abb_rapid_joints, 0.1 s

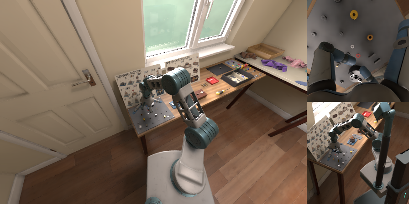R joints 22 -61 41 94 0 45 12, 544 206 777, 0 0 -100, 89 45 0, 20, tips 0 -19 128, 125 0 136, 0 19 127, -129 0 133. Torso joints 528. Base. Head -1 50. Camera 17 162 1496, 64 -1 -77, -1 -100 0
MoveAbsJ [22.2,-61.3,40.7,94.1,0.0,45.3,12.4], vmax, fine, tool0;
g_MoveTo 19.5;
Set_thumb [0.0,-19.4,127.6];
Set_index [125.1,0.0,136.5];
Set_middle [0.0,19.1,127.3];
Set_ring [-128.7,0.0,133.3];
Set_torso [528.2];
Set_base [0.0,0.0,0.0];
Set_head [-0.7,50.1];

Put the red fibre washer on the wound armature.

MoveAbsJ [21.9,-60.9,42.6,93.8,0.0,43.9,12.3], vmax, fine, tool0;
g_MoveTo 19.6;
Set_index [125.8,0.0,135.7];
Set_middle [0.0,19.3,127.3];
Set_ring [-129.1,0.0,133.0];
Set_base [0.2,0.0,0.0];
